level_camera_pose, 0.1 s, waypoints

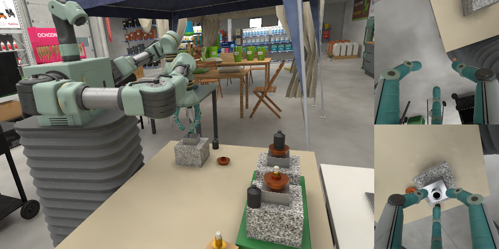R -16 328 913, 3 100 -1, -21 1 98, 42, tips 0 -28 147, 26 15 147, -25 14 147. L -78 241 1174, 0 100 0, -19 0 -98, 69, tips 0 43 147, 37 -22 147, -37 -21 147. Base. Camera 476, -3 33 94, 100 8 0
R496582478503600499479501598042t500500500i500500500m500500500 L480560544500600500481500402069t500500500i500500500m500500500 B500500500

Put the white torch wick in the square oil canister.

R497572466503600499479501598031t500505499i495497500m505497500 L480560544500600500481500402070i501501500
